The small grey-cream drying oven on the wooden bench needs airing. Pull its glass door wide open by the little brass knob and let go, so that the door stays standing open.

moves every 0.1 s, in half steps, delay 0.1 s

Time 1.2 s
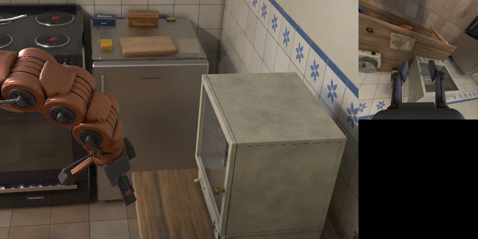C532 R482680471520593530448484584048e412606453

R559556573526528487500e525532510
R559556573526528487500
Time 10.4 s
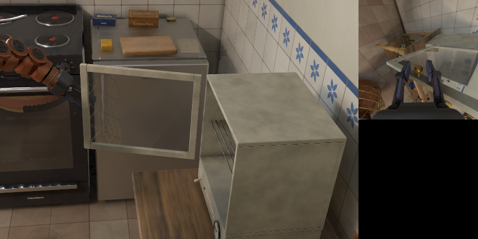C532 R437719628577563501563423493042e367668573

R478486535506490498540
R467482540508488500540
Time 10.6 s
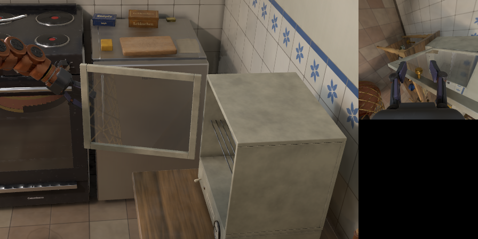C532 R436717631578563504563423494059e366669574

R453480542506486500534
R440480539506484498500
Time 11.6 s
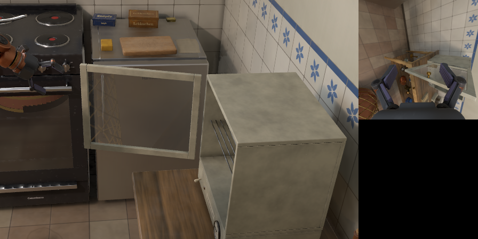C532 R407709645574562527563423504096e352660570

R500500500
hold
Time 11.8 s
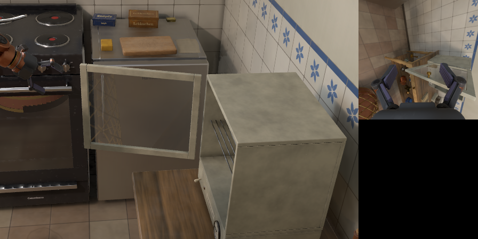C532 R407709645574562526563423504096e352660570

hold
hold
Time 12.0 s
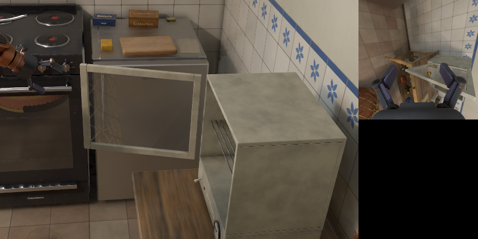C532 R407709645574562526564423504096e352660570

hold
hold
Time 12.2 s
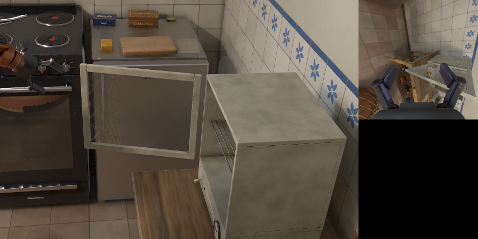C532 R407709645574562526564423504096e352660570

hold
hold
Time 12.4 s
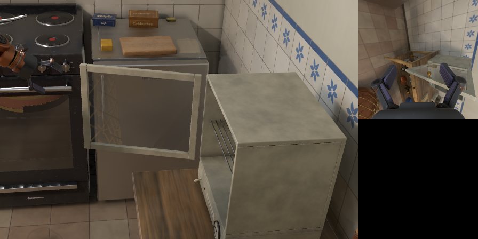C532 R407709645574562526564423504096e352660570

done
